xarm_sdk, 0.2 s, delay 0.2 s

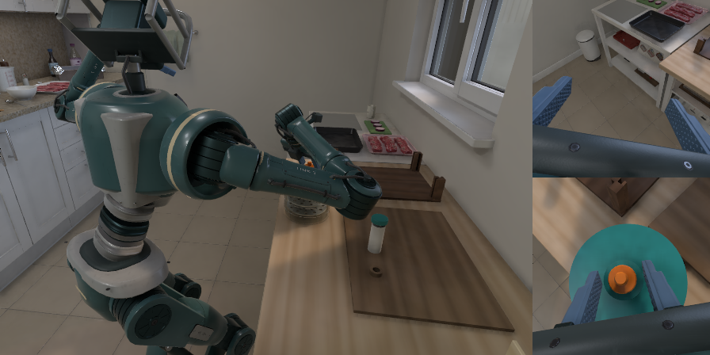R 477 -167 181, 57 2 -82, 3 -100 0, 48. L 338 386 443, 88 2 -47, -16 -93 -33, 110. Base. Camera -329 -717 590, 67 61 -43, 68 -74 1
right.set_servo_cartesian([476.7, -166.7, 181.2, 180.0, -34.6, 1.8])
right.set_gripper_position(372)
left.set_servo_cartesian([338.5, 385.6, 443.1, -145.1, -54.7, -39.5])
left.set_gripper_position(850)
base.move(0.0, 0.0, 0.0)

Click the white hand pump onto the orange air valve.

right.set_servo_cartesian([475.7, -168.1, 198.0, 179.9, -34.5, 1.5])
left.set_servo_cartesian([338.5, 385.6, 442.9, -145.1, -54.7, -39.5])
base.move(0.2, 0.1, 0.0)
